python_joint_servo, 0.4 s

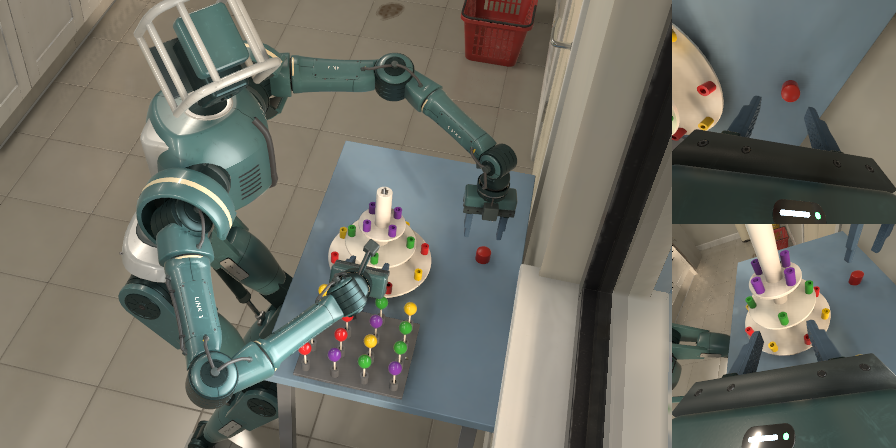R joints 49 60 -62 120 -71 45 -49, 383 -73 142, 5 86 -51, 100 -5 1, 61. L joints 93 15 -111 51 -72 76 -49, 606 134 89, -1 -4 -100, 99 13 -2, 61. Torso joints 333. Base. Camera 579 -1319 1577, -15 68 -72, 97 23 2
right.servo_j([0.862, 1.041, -1.088, 2.096, -1.234, 0.777, -0.853])
right.gripper.move(0.061)
left.servo_j([1.631, 0.258, -1.929, 0.892, -1.264, 1.333, -0.855])
left.gripper.move(0.061)
torso.move(0.333)
base.move(0.000, 0.000, 0.000)

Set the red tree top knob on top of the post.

right.servo_j([0.861, 1.041, -1.087, 2.096, -1.233, 0.777, -0.855])
left.servo_j([1.593, 0.202, -1.944, 0.793, -1.285, 1.328, -0.879])
